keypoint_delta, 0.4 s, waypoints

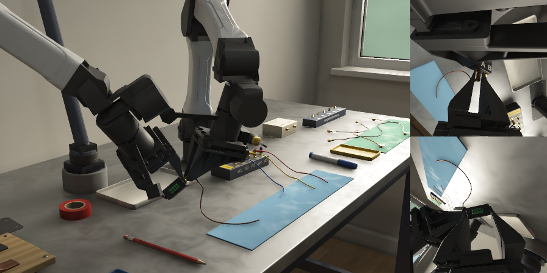R -61 348 892, 41 74 54, -78 59 -20, 45. L -30 337 933, -30 96 1, -32 -10 94, 14. Camera 417, 0 27 96, 100 0 0

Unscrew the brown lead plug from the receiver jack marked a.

R500500500492506498508494502 L495502519515507467504493464
